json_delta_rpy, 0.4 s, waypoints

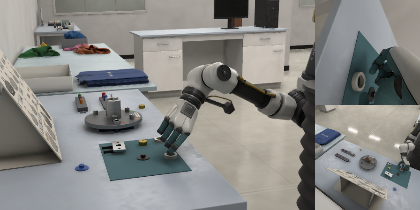R 484 -212 19, 50 -18 -84, 34 94 0, 22, tips 16 21 106, 17 73 108, 7 44 74, -10 40 66, -21 39 60. Base. Camera 746 770 407, -23 -94 -25, -97 24 -2

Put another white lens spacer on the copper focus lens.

{"arm": {"position": {"x": -0.2, "y": 0.6, "z": -16.5}, "rotation": {"roll": 0.0, "pitch": -0.1, "yaw": 0.0}, "thumb": {"thumb_x": 0.1, "thumb_y": 0.2, "thumb_z": -0.1}, "index": {"index_x": -0.1, "index_y": 0.0, "index_z": -0.1}, "middle": {"middle_x": 0.0, "middle_y": -0.3, "middle_z": -0.6}, "ring": {"ring_x": -0.1, "ring_y": 0.0, "ring_z": -0.5}, "little": {"little_x": 0.3, "little_y": 0.1, "little_z": 0.1}}}
